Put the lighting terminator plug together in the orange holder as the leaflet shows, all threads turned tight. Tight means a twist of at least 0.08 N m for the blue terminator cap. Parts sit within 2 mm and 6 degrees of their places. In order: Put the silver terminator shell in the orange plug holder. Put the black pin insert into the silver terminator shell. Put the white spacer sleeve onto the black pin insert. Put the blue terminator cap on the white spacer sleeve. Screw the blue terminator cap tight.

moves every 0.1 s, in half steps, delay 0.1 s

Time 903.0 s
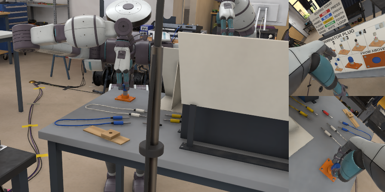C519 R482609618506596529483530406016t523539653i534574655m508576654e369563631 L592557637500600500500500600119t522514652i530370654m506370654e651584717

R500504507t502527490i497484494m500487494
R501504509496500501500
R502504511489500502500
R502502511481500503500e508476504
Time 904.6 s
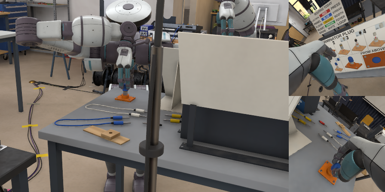C519 R482609620500600500482500402015t522539653i534573654m509576654e373556632 L592557637500600500500500600119t522514652i530370654m506370654e651584716

R500506500500508500500
R498510501500522500500
R497512502501540502500
R501512504498556504500e567448489
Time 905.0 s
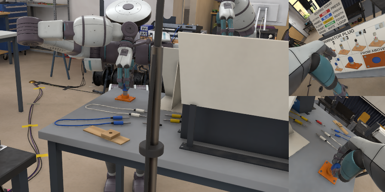C519 R482610620501600499473499404015t521539653i534573654m509577654e374556631 L592557637500600500500500600119t522514652i530370654m506370654e651584716

R503512505496566505500e583426495
R506512506496570508500e593412503
R502512503499556506500e572432507
R498508501503530501500e530464509
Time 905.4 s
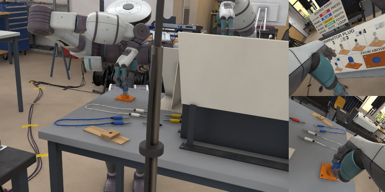C519 R483610621498600496432495427015t520540652i535573655m509578654e391539631 L592557637500600500500500600119t522514652i530370654m506370654e651584716

R493506497508510497500t502513496i498492497m500493497e493496504
R493502497508500494500t501500500i500499500m500499500
R496502498t500499500i500501500m500501500
hold
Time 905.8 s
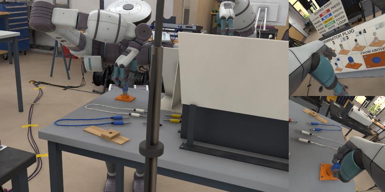C519 R482609620500600499429499429017t521538653i535574655m509578654e390539632 L592557637500600500500500600119t522514652i530370654m506370654e651584716

Rt500501500i500501500m500501500
Rt500500499i500501500m500502500
Rt500496500i499505500m500505500
Rt500491500i500513499m500510500
